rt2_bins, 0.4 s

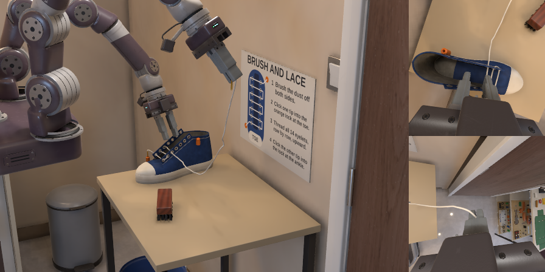R 352 -545 468, 38 -47 -80, 1 -86 51, 2. L 488 2 135, 14 -39 -91, -99 -4 -14, 26. Base. Camera -353 -1557 782, 50 80 -35, 85 -53 -1

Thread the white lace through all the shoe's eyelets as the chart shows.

0 130 124 129 149 102 83 255 128 124 117 129 127 128 185 128 128 128
